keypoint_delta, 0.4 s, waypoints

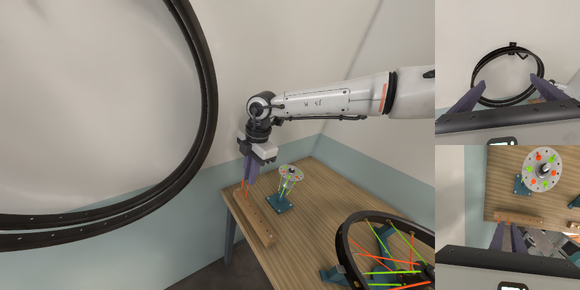R 110 380 351, 0 100 0, 41 0 -91, 18. L -289 -172 -71, -9 34 94, 95 -26 19, 128. Base. Head 3 34. Camera 1391, 0 57 82, 100 0 0

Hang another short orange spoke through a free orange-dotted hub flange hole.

R502522498499500500499500501 L500500500 B500500500
